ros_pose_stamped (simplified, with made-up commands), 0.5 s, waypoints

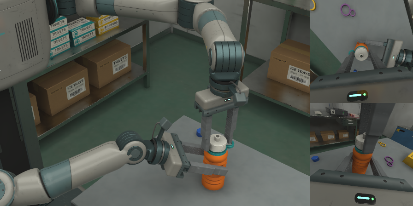R 727 214 81, 53 76 -38, 82 -58 0, 63. L 721 207 156, -1 0 -100, -36 -93 0, 60. Camera 1194 -548 908, -55 60 -58, 74 68 0
right_pose: {position: {x: 0.7266, y: 0.2144, z: 0.0806}, orientation: {x: -0.736, y: -0.383, z: -0.496, w: 0.255}}
right_gripper: {position: 0.0635}
left_pose: {position: {x: 0.7211, y: 0.2073, z: 0.1556}, orientation: {x: -0.983, y: 0.186, z: 0.003, w: 0.001}}
left_gripper: {position: 0.0603}

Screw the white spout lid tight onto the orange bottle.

right_pose: {position: {x: 0.7268, y: 0.2151, z: 0.0806}, orientation: {x: -0.737, y: -0.382, z: -0.495, w: 0.256}}
right_gripper: {position: 0.0586}
left_pose: {position: {x: 0.7211, y: 0.2072, z: 0.1557}, orientation: {x: -0.910, y: -0.415, z: 0.006, w: 0.002}}
